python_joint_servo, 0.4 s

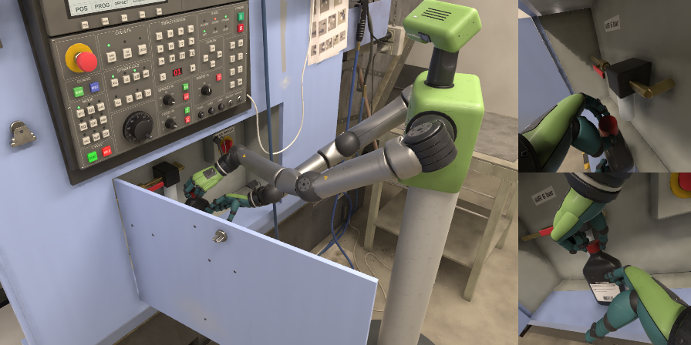R joints 49 -9 -77 38 -28 -31 152, 702 162 137, 44 68 -58, 88 -47 11, 96, tips 15 -12 123, 21 106 124, 3 107 125, -13 107 122, -28 104 102. L joints 55 1 -42 44 -16 -68 107, 796 152 221, 47 -7 -88, -45 -88 -18, 31, tips 17 -24 124, 24 -72 126, 6 -69 124, -10 -40 60, -21 -40 54. Camera 99 1254 1069, 32 -80 -51, -93 -36 -1
right.servo_j([0.855, -0.152, -1.339, 0.666, -0.495, -0.533, 2.645])
right.gripper.move(0.096)
right.move_thumb(0.015, -0.012, 0.123)
right.move_index(0.021, 0.106, 0.124)
right.move_middle(0.003, 0.107, 0.125)
right.move_ring(-0.013, 0.107, 0.122)
right.move_little(-0.028, 0.104, 0.102)
left.servo_j([0.959, 0.021, -0.736, 0.761, -0.285, -1.192, 1.863])
left.gripper.move(0.031)
left.move_thumb(0.017, -0.024, 0.124)
left.move_index(0.024, -0.072, 0.126)
left.move_middle(0.006, -0.069, 0.124)
left.move_ring(-0.010, -0.040, 0.060)
left.move_little(-0.021, -0.040, 0.054)

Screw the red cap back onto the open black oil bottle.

right.servo_j([0.855, -0.152, -1.339, 0.665, -0.496, -0.531, 2.646])
right.move_middle(0.004, 0.108, 0.125)
left.servo_j([0.891, 0.253, -0.774, 0.976, 0.151, -0.822, 1.318])
left.gripper.move(0.017)
left.move_thumb(0.019, -0.061, 0.109)
left.move_index(0.021, -0.048, 0.119)
left.move_middle(0.006, -0.053, 0.118)
left.move_ring(-0.010, -0.041, 0.057)
left.move_little(-0.021, -0.041, 0.053)
